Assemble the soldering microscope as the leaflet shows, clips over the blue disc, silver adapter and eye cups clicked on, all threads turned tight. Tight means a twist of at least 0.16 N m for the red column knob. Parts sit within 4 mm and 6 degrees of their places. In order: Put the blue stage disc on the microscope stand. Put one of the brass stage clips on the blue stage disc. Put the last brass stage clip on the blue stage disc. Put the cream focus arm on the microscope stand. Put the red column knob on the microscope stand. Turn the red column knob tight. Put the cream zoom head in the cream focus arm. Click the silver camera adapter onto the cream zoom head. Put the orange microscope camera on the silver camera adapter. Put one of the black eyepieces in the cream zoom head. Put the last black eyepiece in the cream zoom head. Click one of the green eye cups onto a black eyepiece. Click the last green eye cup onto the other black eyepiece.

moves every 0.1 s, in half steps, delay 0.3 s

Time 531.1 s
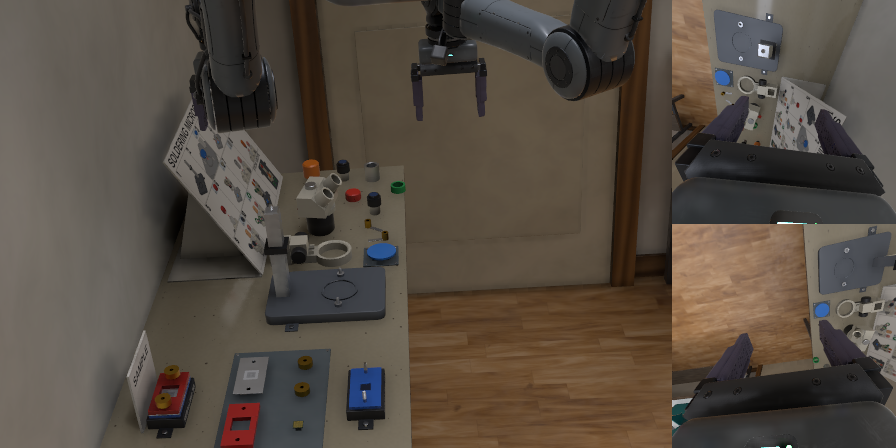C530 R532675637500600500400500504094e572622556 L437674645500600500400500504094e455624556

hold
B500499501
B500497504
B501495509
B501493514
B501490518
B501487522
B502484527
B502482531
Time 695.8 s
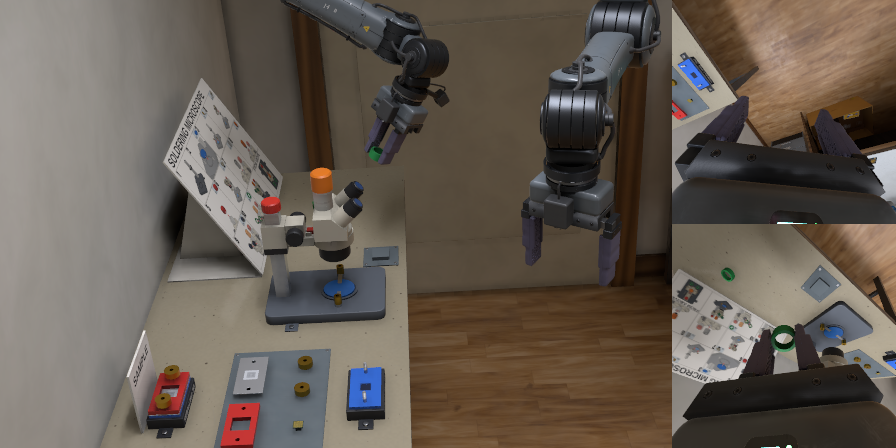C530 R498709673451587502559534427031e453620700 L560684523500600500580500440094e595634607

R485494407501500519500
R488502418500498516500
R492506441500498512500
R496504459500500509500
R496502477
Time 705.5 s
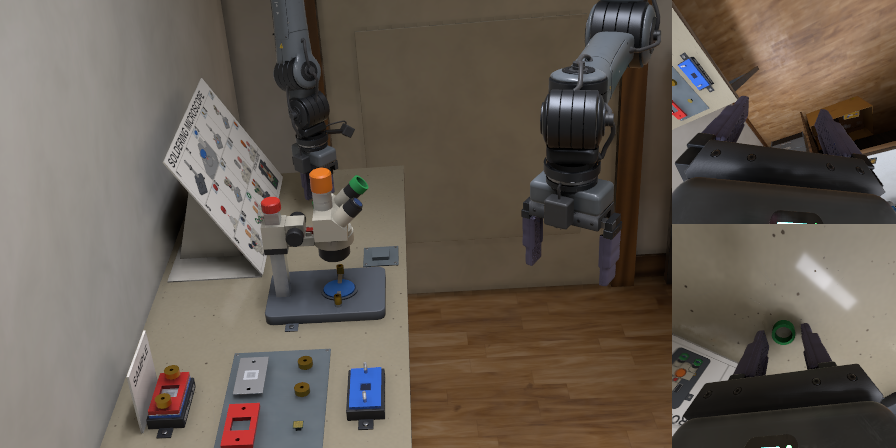C530 R465756718500600500568500427047e459614740 L560684523500600500580500440094e595634607

hold
hold
R500500500501502498460
R500500500501500498460
R498500499500500500460
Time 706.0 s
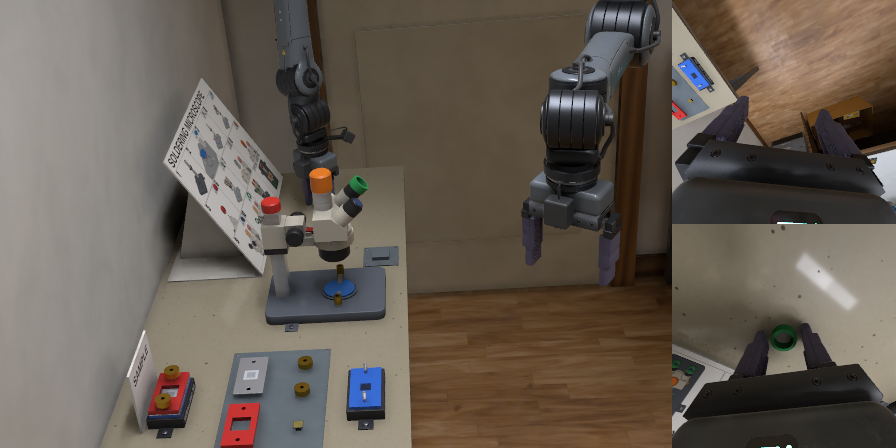C530 R465759719500600500568500427047e461616738 L560684523500600500580500440094e595634607

hold
hold
R500500500500500500461
hold
hold
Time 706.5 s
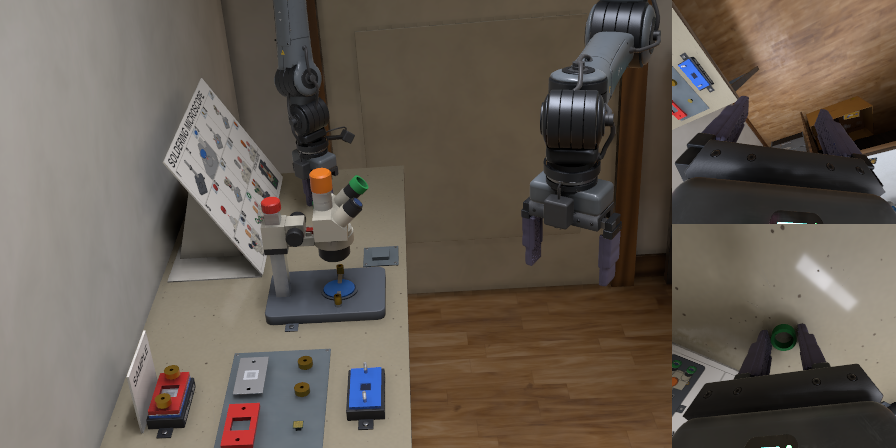C530 R465759718500600500568500427033e461616738 L560684523500600500580500440094e595634607

R503478495499500502500e482482508
R508440486500500504500
R516422470501500507500
R534430448500500512500
R545440427500500516500
R548444421501500519500
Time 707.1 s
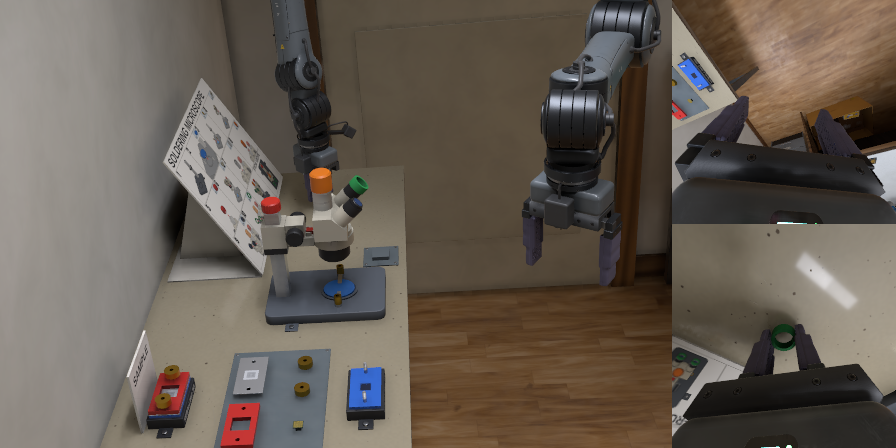C530 R465755717499600500568500427031e457611741 L561684523500600500580500440094e595634607

R543446426501500519500
R543446426502500517500e506516485
R544444424500500516500e506522476
R542444425499500518500e507528467
R543444426501500519500e505534450
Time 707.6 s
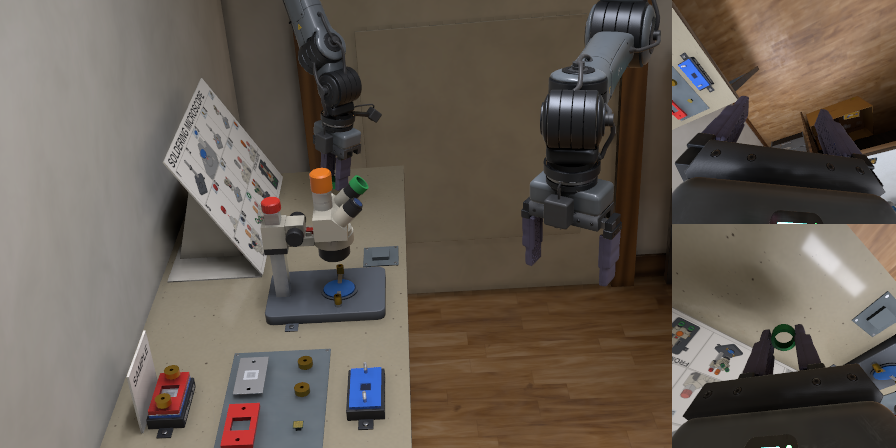C530 R476736700484599501567511427031e456608744 L560684523500600500580500440094e595634607

R544444424501500519500
R544444424501500519500
R543446426501500519500
R541444427502500517500
R543444428502500517500
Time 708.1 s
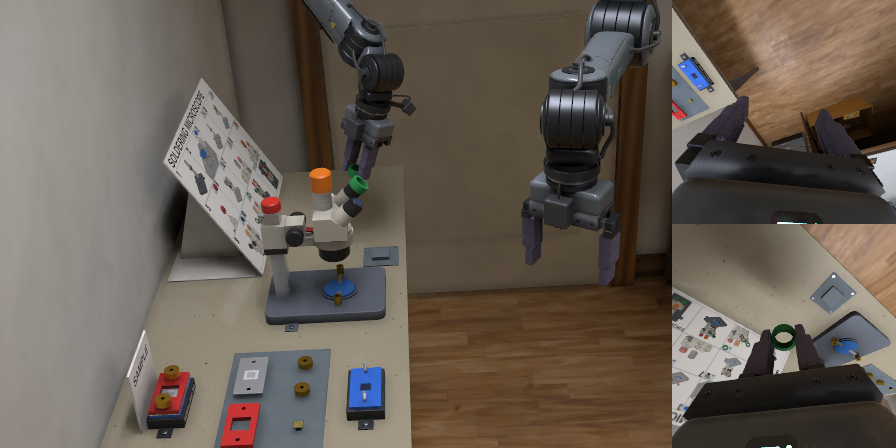C530 R487722681470595501565521427031e456616732 L561684524500600500580500440094e595634607

R544444428501500519500
R542446425501500519500
R529452418501500519500
R514464409502502522500
R492482404502502522500
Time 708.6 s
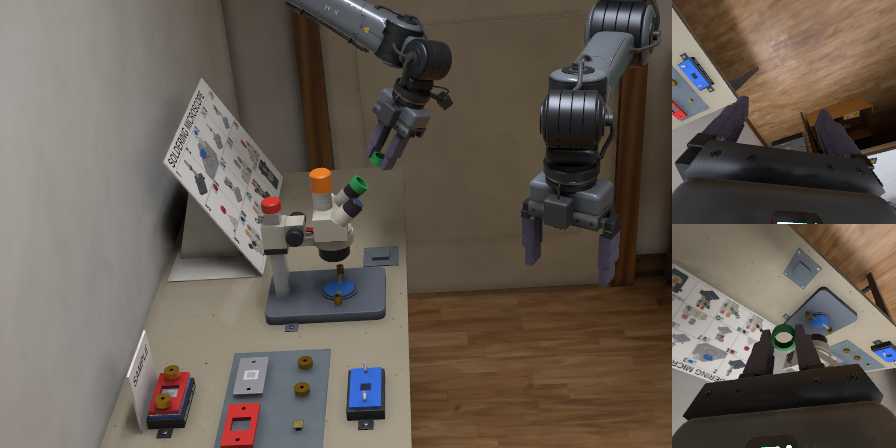C530 R499706661454589502560532427031e456622699 L560684524500600500580500440094e595634607

R470500406502500522500
R455514416501498519500
R455522429498498515500
R460520448499500511500
R470514463501500507500
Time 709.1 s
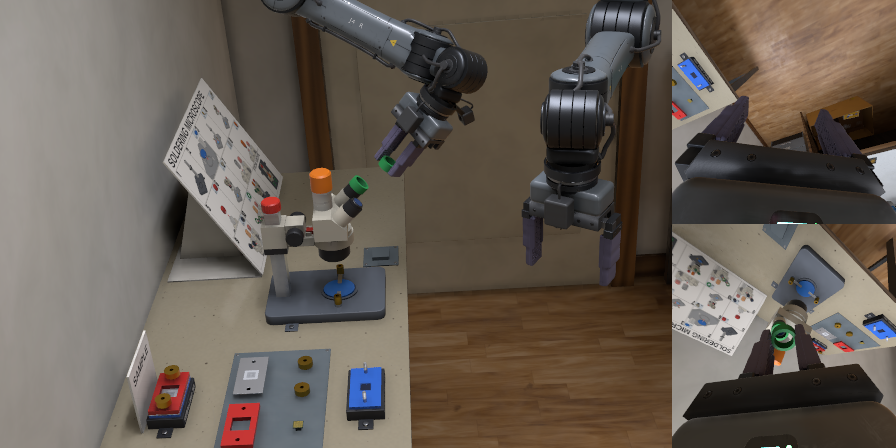C530 R502697634436577503551546427031e467625679 L561684523500600500580500440094e595634607

R481510476500500504500
R492506486
R496502495499500502500
hold
R500500500
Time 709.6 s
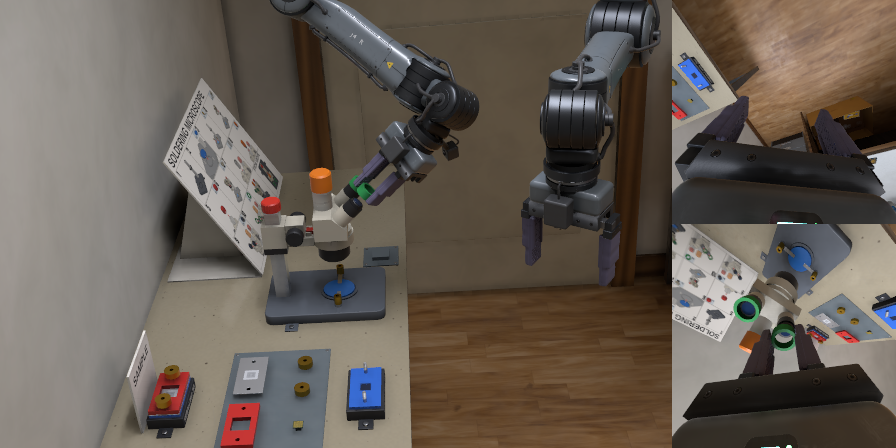C530 R492702621429570503546550427031e472625673 L560684523500600500580500440094e595634607

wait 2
R498502499
R496506500500498500500
R495508502
R494508503
R492506502
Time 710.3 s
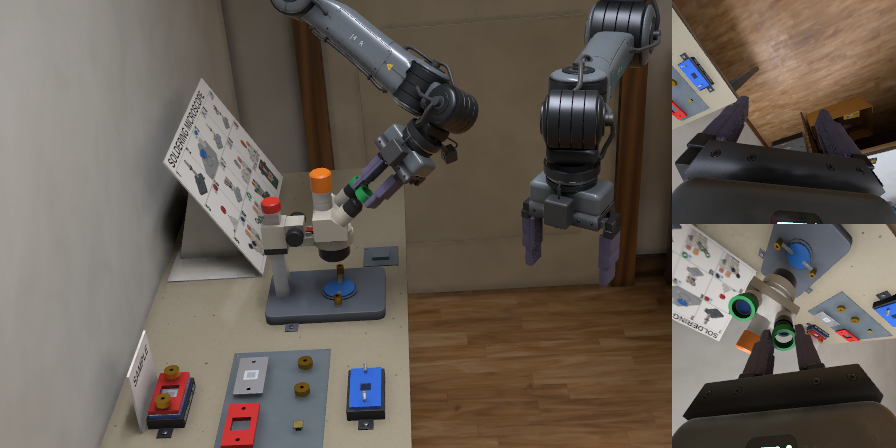C530 R492702620428570503546550427031e472625673 L560684523500600500580500440094e595634607

R490506501
R491508500
R493508501
R495508502
R493508501
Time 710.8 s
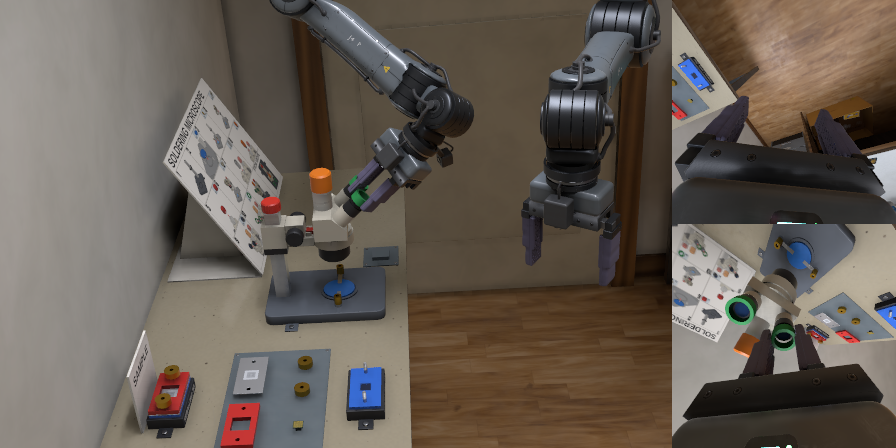C530 R490704620428570502547550427031e471625674 L560684523500600500580500440094e595634607

R490508501
R500500500
hold
hold
hold
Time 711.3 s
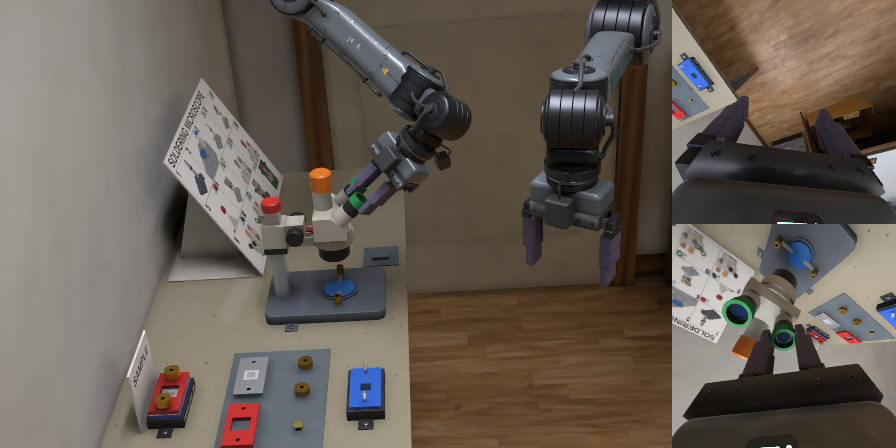C530 R489705620428570502547550427031e471625674 L561684523500600500580500440094e595634607

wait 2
R495502502
R489504503
R484506505
R480508507
R476510507
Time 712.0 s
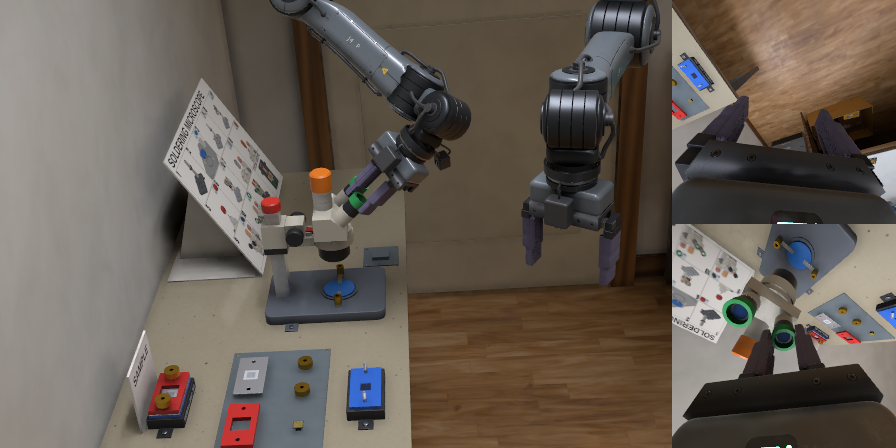C530 R489705620428570502547550427031e471626674 L561684523500600500580500440094e595634607

R473512508
R469514510
R467514509
R466514511
hold
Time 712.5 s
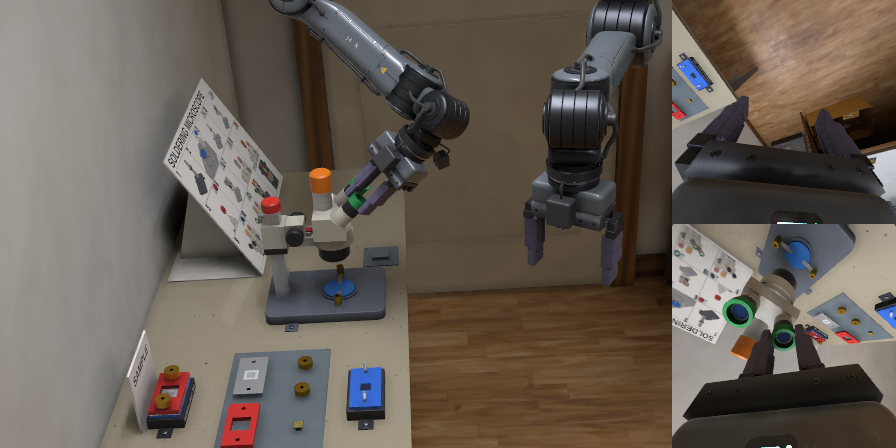C530 R489705620429570501548549427031e470625675 L561684523500600500580500440094e595634607

hold
R465516510
R463518509
R462520511
hold
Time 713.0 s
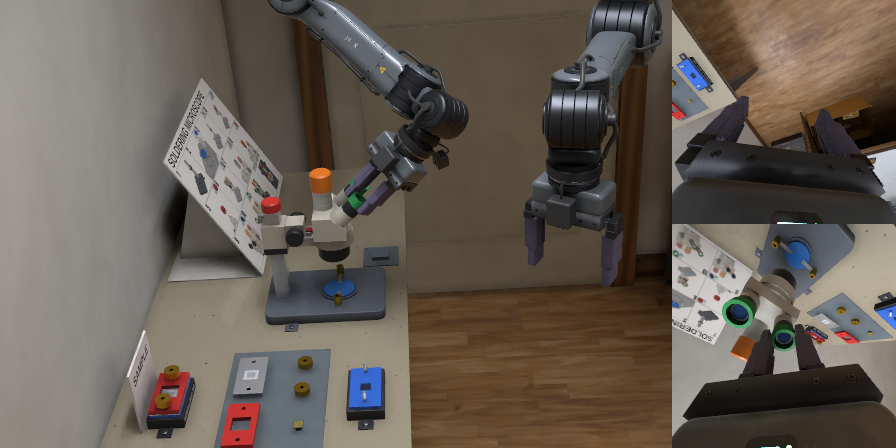C530 R488705620429571501548549427031e470625675 L561684523500600500580500440094e595634607

hold
hold
hold
R475512509
R483508506
R491504504
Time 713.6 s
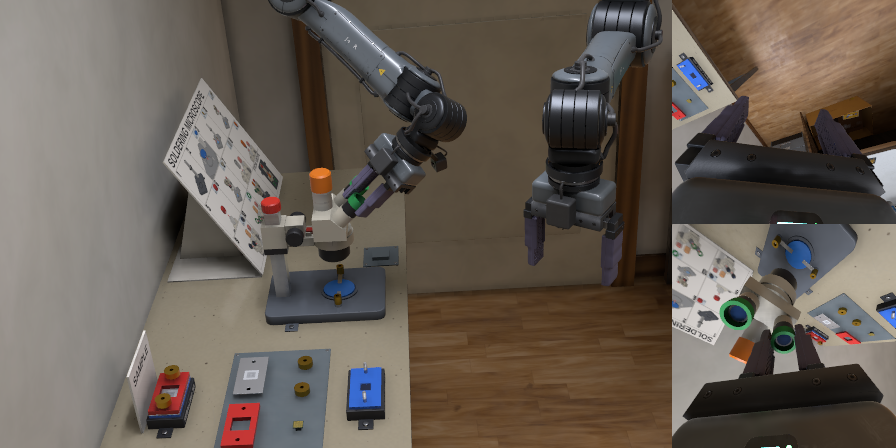C530 R487706620429570501548549427031e470625675 L561684523500600500580500440094e595634607

R496500503
R501498503
R503496502
R504496500
hold
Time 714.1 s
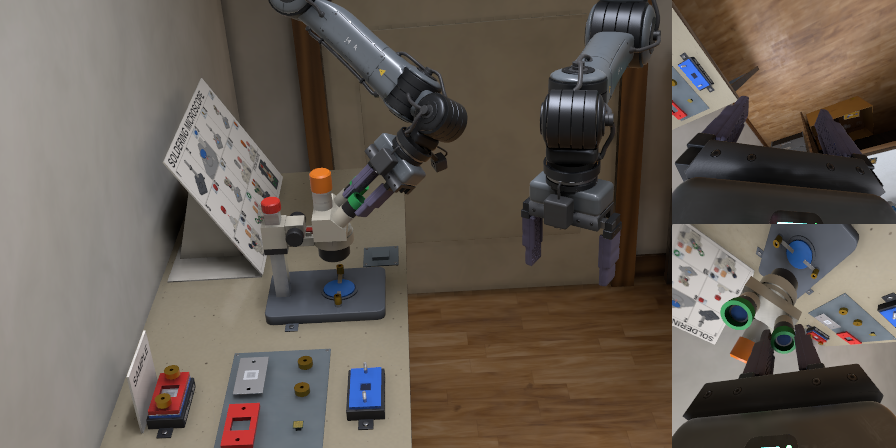C530 R487706620429570502547550427031e471626675 L560684523500600500580500440094e595634607

hold
hold
R497504501
R496506500
R496504500
hold
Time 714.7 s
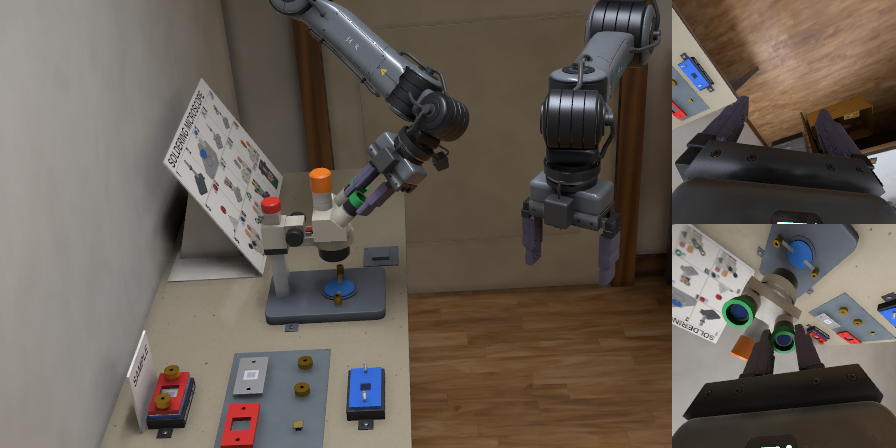C530 R488706620428570502547550427031e471626674 L560684523500600500580500440094e595634607

hold
R497502501500498500510
hold
R497502501500500500500
hold
hold
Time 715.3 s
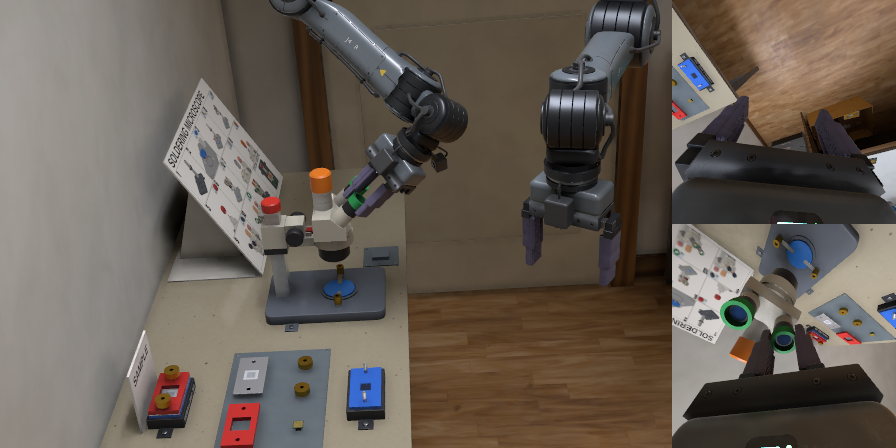C530 R487706620428570502547550428031e471626675 L561684523500600500580500440094e595634607

hold
hold
hold
R524476497
R548456492
R555456475
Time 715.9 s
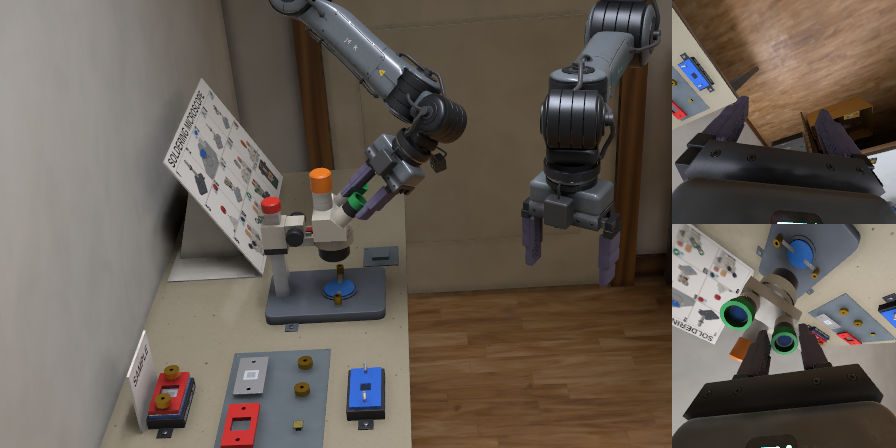C530 R487706620428570502547550428041e471626675 L560684523500600500580500440094e595634607

R549464461
R541472454
R533480457
R523488467
R517490477
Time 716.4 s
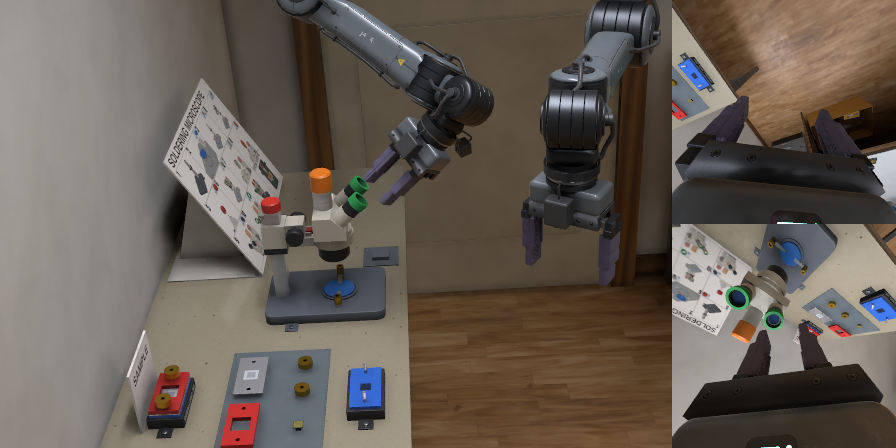C530 R499697614428570502547550428041e475625669 L560684523500600500580500440094e595634607

R510494487
R504498493
R502500497
hold
hold
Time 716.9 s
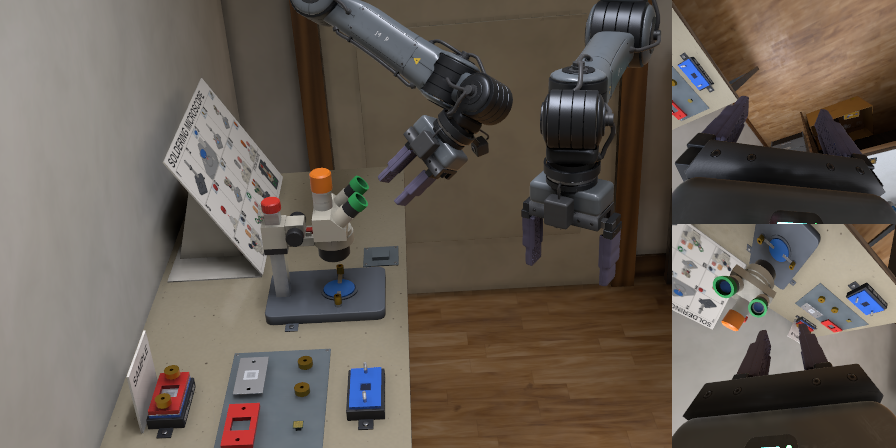C530 R504694607428570502547550428041e481625663 L561684523500600500580500440094e595634607

hold
hold
hold
hold
hold
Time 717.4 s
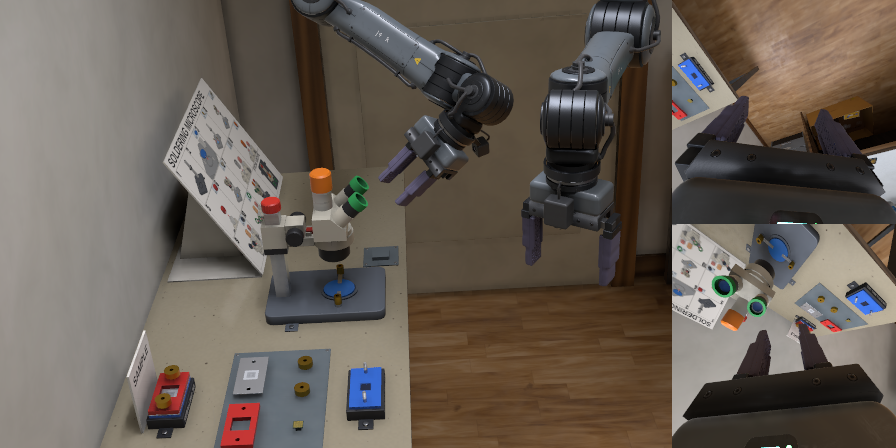C530 R504694607428570502547550428041e482624663 L560684523500600500580500440094e595634607

hold
hold
hold
hold
hold
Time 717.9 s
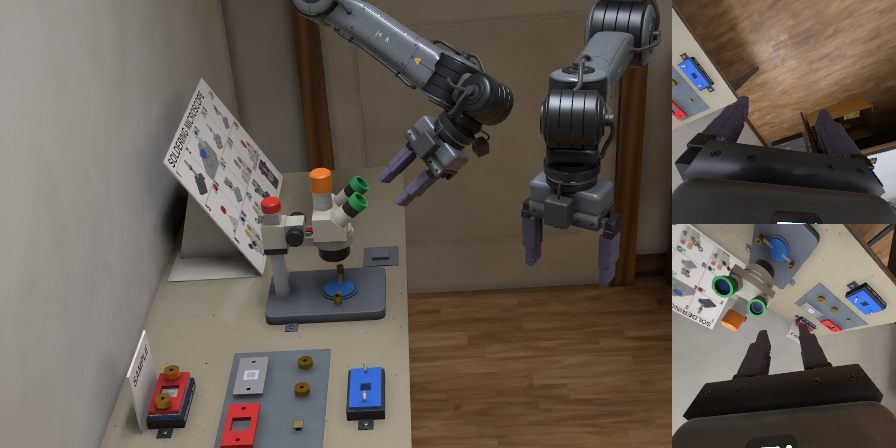C530 R504694607428570502547550428041e482624663 L560684523500600500580500440094e595634607

done
